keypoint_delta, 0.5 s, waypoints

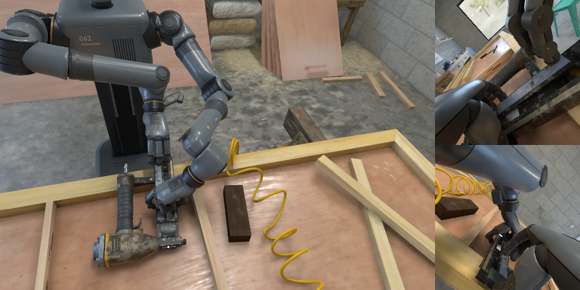R -114 670 572, 0 94 -34, 23 -33 -92, 46, tips 17 15 123, 26 77 124, 6 78 124, -15 78 121. L -85 736 435, -9 99 -8, 92 11 36, 33, tips 15 -13 113, 27 -82 117, 6 -44 64, -13 -42 57. Camera 1512, 6 72 69, 100 -9 0

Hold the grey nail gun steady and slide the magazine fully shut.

R504503478502498495500500504t500504500i500500500m500500501r500500500 L500499501485499493513502505t507468491i497532488m500500500r500500500
